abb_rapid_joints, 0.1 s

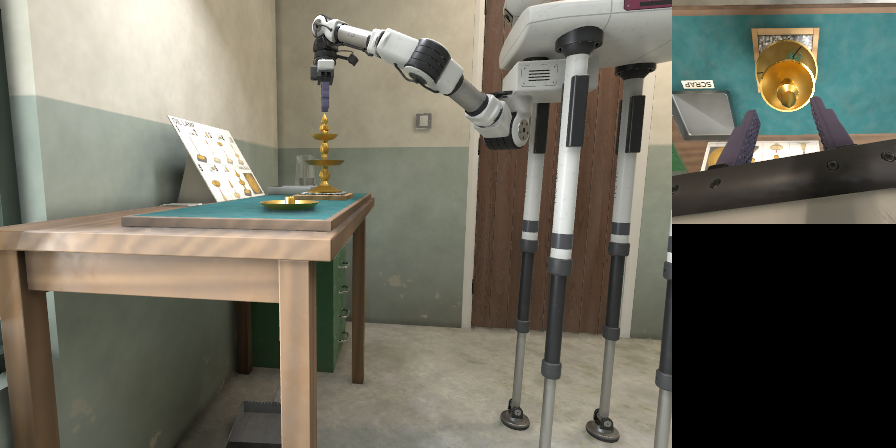R joints -50 113 72 74 72 113 133, 775 86 1101, 1 1 -100, -28 96 0, 56. Torso joints 542. Base. Camera 477 1279 894, 21 -97 -12, -98 -22 0
MoveAbsJ [-49.8,113.1,71.6,73.8,71.9,112.6,132.6], vmax, fine, tool0;
g_MoveTo 56.3;
Set_torso [542.2];
Set_base [0.0,0.0,0.0];

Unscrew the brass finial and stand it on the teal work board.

MoveAbsJ [-51.4,110.6,72.4,77.7,73.0,110.3,131.6], vmax, fine, tool0;
g_MoveTo 45.9;
